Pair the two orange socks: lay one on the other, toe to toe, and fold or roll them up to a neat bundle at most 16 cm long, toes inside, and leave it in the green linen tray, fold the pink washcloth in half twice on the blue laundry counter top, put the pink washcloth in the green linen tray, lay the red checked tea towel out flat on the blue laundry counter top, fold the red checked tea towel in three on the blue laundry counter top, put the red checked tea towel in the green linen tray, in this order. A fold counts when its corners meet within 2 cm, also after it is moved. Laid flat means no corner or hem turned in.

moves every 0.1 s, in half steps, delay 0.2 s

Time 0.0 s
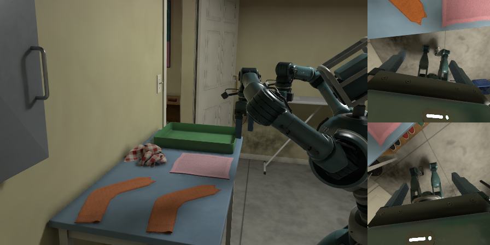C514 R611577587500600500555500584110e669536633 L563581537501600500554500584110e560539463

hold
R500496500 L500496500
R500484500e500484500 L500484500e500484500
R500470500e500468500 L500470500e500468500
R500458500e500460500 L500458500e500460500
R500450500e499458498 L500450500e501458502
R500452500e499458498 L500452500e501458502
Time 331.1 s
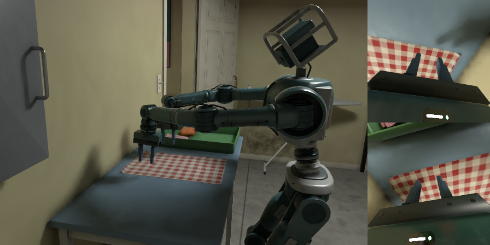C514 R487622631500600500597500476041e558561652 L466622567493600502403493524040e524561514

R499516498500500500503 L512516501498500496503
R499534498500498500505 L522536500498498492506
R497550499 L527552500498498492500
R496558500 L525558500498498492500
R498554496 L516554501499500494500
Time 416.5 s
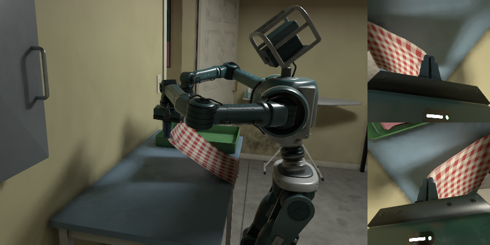C514 R501595628487598483597508476002e568533684 L487596566497598521403492523003e517549484

R429570519505500502500 L431570518496500505500
R432570517506502503500 L434570516496498505500
R438568515506502503500 L440566515497498504500
R444564514505502502500 L446564513497500504500
R450560512504500503500 L452560512497500504500
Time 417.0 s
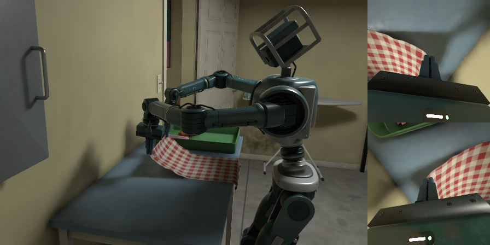C514 R482615633487598488597510476002e555544674 L468616571494599516403490523003e513558498

R456560511504500503500 L456558511497498504500
R458554511504502503500 L458552511497498504500
R458546511504502503500 L460546510498500505500
R460532510503500505500 L463534510
R463518508503500505510 L464518510500500504509
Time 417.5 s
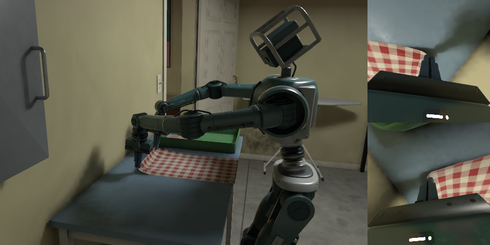C514 R469632636486599492596511476002e547556662 L455632574492599513403489523003e512565512

R474506507503500505500 L474506507501498506500
R484500504501500506521 L484500504502498508517
R488498502502500508500 L490498503502500508500
R488498504502502508500 L490498503501500506500
R486498503502502508500 L486498503502500508500
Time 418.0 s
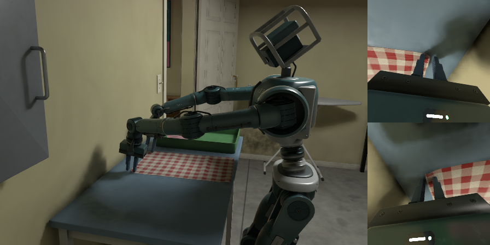C514 R462635638481598494596517476024e544562653 L448635576486598514404483523024e512568520

R482498505503500510500 L482498505503500510500
R482500505504500512500 L482498505504498512500
R484496504503500510503 L484496504503498510503
R492478502503500505500 L492480502498500505500
R506462499504502498509 L504462498496500500506
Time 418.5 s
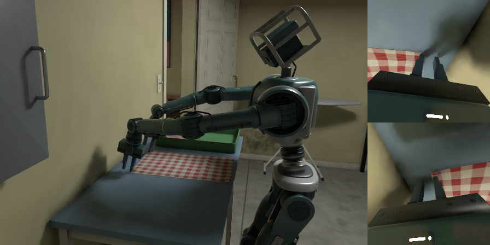C514 R458635639473596496594526476024e544562654 L444635577478596516406474522024e512568520

R531454495504502487500 L527454491491500491500
R554456492503500476505 L548456484486500482505
R567468490503500471500 L560468480484500474500
R569482489500500470500 L561480479484500474500
R558490490500500475500 L550488483489500479500
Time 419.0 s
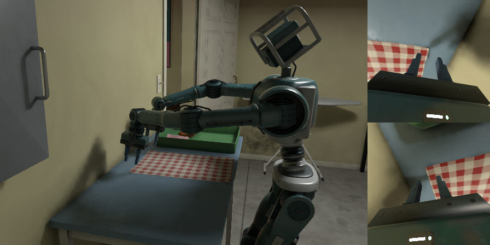C514 R465624638483599500596516476038e545554657 L451625575485599509404484524038e511563517

R541492492500500482500e498486501 L536492488492500484500
R522496495499500489500 L520496494495500491500
R506500499500500496503 L506500499498500496503
hold
hold
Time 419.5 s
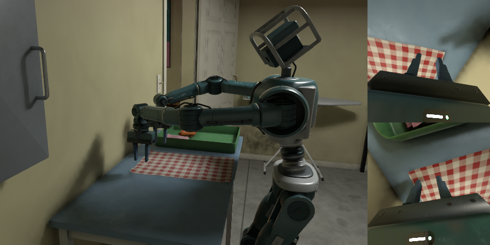C514 R476622636500600500597500476038e546550659 L461622571500600500403500524038e511560515

hold
R502500499500500500503
hold
hold
R498500501
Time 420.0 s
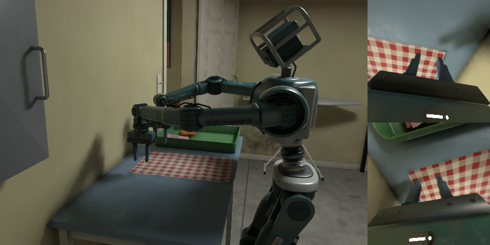C514 R477622636500600500597500476041e546550659 L461622571500600500403500524041e511560516

hold
hold
B499500500
B490498500
B475496499
B462495498
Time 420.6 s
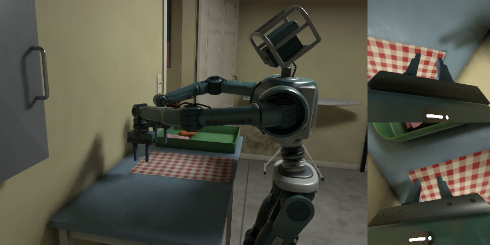C514 R477622636500600500597500476041e546550659 L461623571500600500403500524041e511560516

R506494499 B458494498
B463495498
L496502500 B477497499
hold
hold
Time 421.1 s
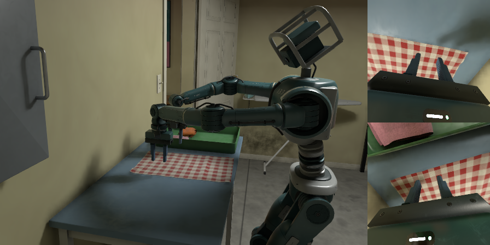C514 R497622634500600500597500475041e565550657 L481622570500600500403500525041e529560515

hold
hold
hold
hold
hold
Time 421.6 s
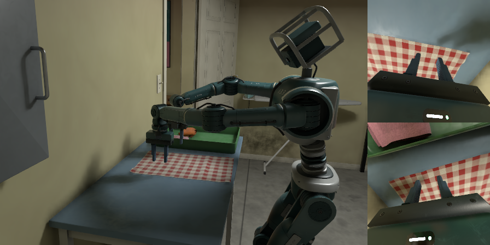C514 R497622634500600500597500475041e566550657 L481622570500600500403500525041e531560514

R498518496500498500500 L504518498500498500503
R494536492500496500505 L507536496500496500505
R493554490500494500500 L507554496500494500500
R491560491500494500500 L505560497500494500500
R495552496 L504552498
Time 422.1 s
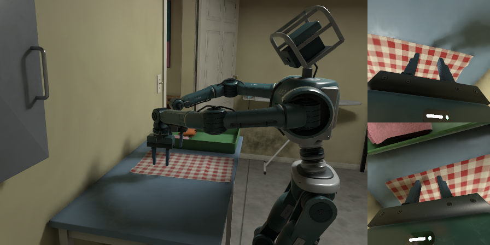C514 R496627633500600500597500477045e566553656 L482628570500600500403500523046e531562514

R499538498 L502538499
R500520500 L500520500
R502512499500500500490 L502510499500500500490
R504512500 L504510500
R508512498500500500490 L508510498500500500490
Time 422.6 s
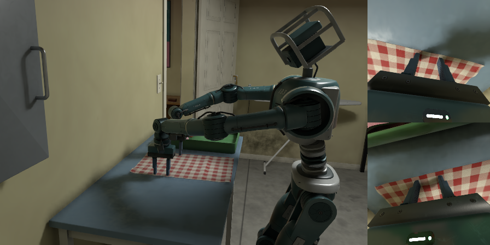C514 R495637632500600500598500479045e564560652 L482637569500600500402500521046e532567515

R511512499500500500490 L508510498498500501490
R511512499500500500490 L510510497499500498490
R511512499499500498490 L507510496499500498490
R509512500499500498490 L509510495500500500490
R511512499 L509508495500500500491
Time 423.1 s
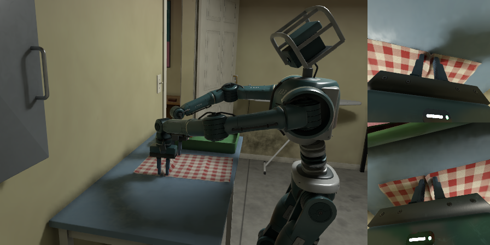C514 R498637632500600500598500479017e565559654 L485637569500600500402500521020e532567513

R511512499500500500494 L510510497499500498493
R512512498500500500494 L510510497
R512512498 L510508497
L507508496
R504510500 L503506496
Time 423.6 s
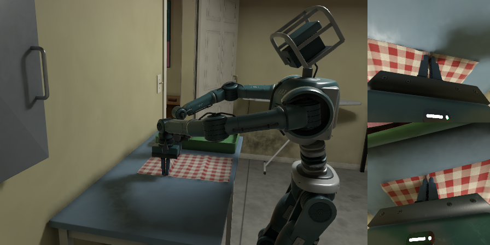C514 R500636631499600500598501479003e566557657 L487637569500600500402500521006e532567510

R504496500 L501494497
R504484500 L502480499500500500495
R501482502 L500480500
hold
hold
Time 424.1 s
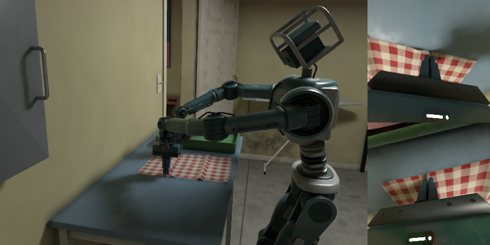C514 R501635631500600500598500479003e567556658 L488635568500600500402500521002e532566509

L500500500
hold
hold
hold
R508480498 L507480496
R521456496501500502500 L517456493499500503500
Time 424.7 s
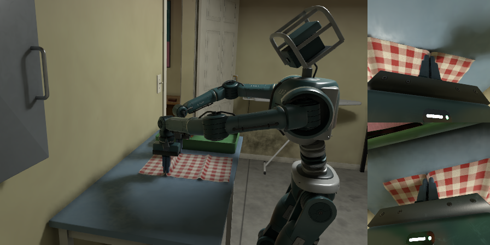C514 R501634631500600500598500479003e567555658 L488634568500600500402500521002e532566508

R534432496500500504500 L529432491500500504500
R545420495500500504500 L542420489503500505500
R556418491502500504500e538438543 L554420487502500504500
R568426487502500504500e541440540 L566426484500500504500
R576434485500500504500e545446539 L575432483500500504500
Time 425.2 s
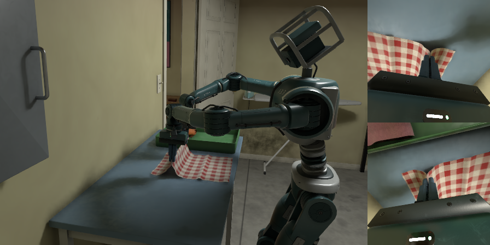C514 R509618630496600501598504479003e572546666 L496618566496600501402496521002e532559500

R582440484500500504500 L581440482500500504500
R590458482502500504500 L587458481501500506500
R594480480503500505500 L592482481501500506500
R594512480502500508500 L592514481501498506500
R588542483502500508500 L586540482502498508500
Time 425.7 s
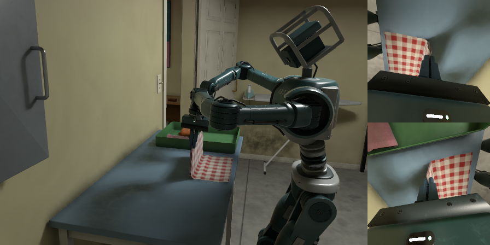C514 R531603626491600502597509480003e585532677 L518603561490599502403490521002e535551487

R574560486502500508500 L573558484503500510500
R561566486500500509500e502518508 L561568486503500510500e503526489
R546568489500500509500 L545570490502500508500
R533568494502500508500 L530568493502500508500
R522562495501500506500 L521562496502500508500
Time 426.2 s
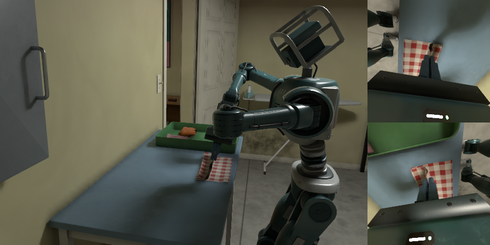C514 R552616621481598504596519480003e591534683 L538616557481598504404481520002e537555481

R514548497500500504500 L514548497501502506500
R508526498 L508526498
R502508499501500502500
hold
L498500501
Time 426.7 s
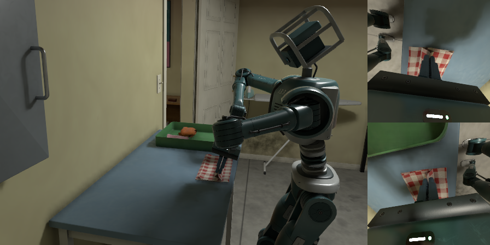C514 R556628620477597504595524480003e587542683 L543628556477597505405476520002e538563481

hold
hold
R499500503
hold
hold
hold
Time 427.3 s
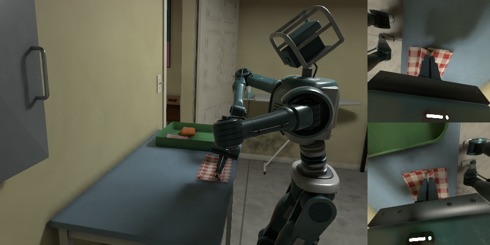C514 R556628620476597505595524480003e588542683 L543628556477597505405476520002e538563481

R508504498502500504500 L510504497501498506500
R517510498502500508500 L520510494503498510500
R519514497503500510500e494510497 L524514494501500511500
R519516497503500510500e490510494 L524516494501500511500
R514518497502500508500 L521518496502500508500
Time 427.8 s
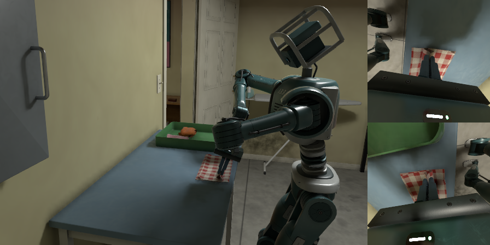C514 R558630620472596506594528480003e587543683 L545630555472596506406472519002e538565481

R512518498501500506500 L516518496501500506500
R508512498 L508512498
hold
hold
hold
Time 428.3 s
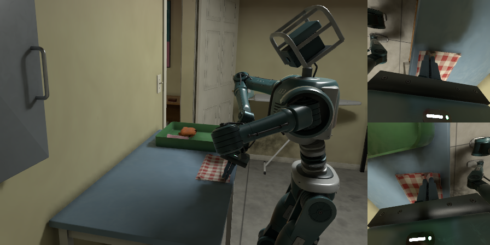C514 R561634619467594507592534481003e585547682 L550634555467594507408466519002e538569483

hold
R508500498502500504500 L508500498500500504500
R517500498502500508500 L516502496502500508500
R519502497503500510500 L520502494503500510500
R516502496502500508500 L518502495502500508500
R510500497500500504500 L510502497501500506500
hold
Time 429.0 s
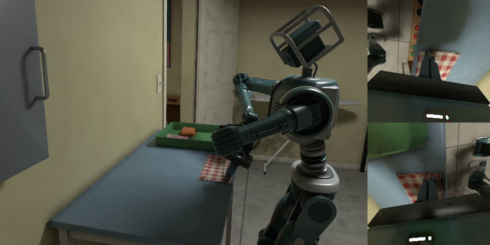C514 R564634619462592508590539481003e585549681 L553634554462592508410461519002e538571484

L500500500500500500500
L500500500
R500498500 L500496500499500498500
R496480502499500494500 L496480502499500494500
R493460504498500488500 L492460502498500488500
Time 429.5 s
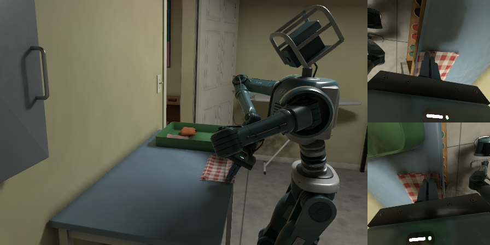C514 R566634618461592508590540481003e585550681 L554634554460591508411459519002e538572485

R484444504498500483500 L485444501495500482500
R475436504496500479500e527434508 L477436503494500480500e497442486
R461432507494500480500e528440506 L461430507494500480500
R446430510495500482500e523450501 L446428510495500482500
R438432512496500484500e512466496 L438432512498500483500
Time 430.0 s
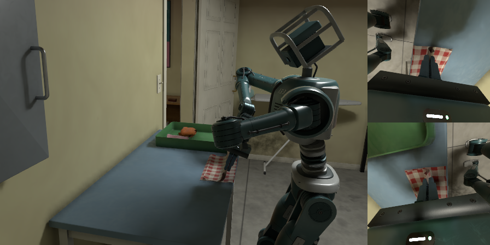C514 R562622619472596506594528480003e589538683 L551622554472596506406471520002e537562482

R434436512496500484500e499478489 L436436511496500484500
R433446515499500485500e490482485 L434444512497500486500
R433454515498500488500 L435454514498500488500
R434460512499500489500 L434462512497500490500
R437468513500500491500 L437466513497500490500
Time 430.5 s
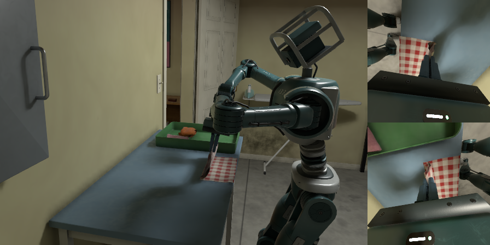C514 R545604623488599502597513480003e591529682 L534604558487599503403487521002e537551481

R445474511499500494500 L446472510498500492500
R457480509499500494500 L459480508499500494500
R478488505 L478490505
L491496500
hold
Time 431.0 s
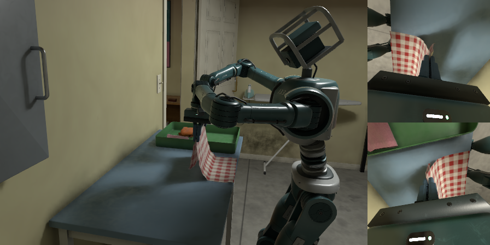C514 R530595625497600501598503479003e585529676 L518596561497600501402496521002e535548487

L502500499
hold
hold
hold
hold
